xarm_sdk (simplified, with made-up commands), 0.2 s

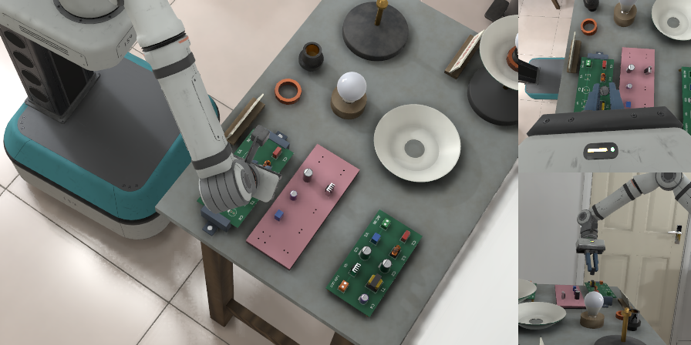R 576 -198 912, -4 58 -81, 100 9 2, 16. Camera 883 -785 2357, -19 37 -91, 87 50 2
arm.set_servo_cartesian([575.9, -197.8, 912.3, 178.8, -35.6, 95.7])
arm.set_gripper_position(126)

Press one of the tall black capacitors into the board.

arm.set_servo_cartesian([571.0, -194.7, 905.3, 179.3, -36.3, 86.2])
arm.set_gripper_position(0)
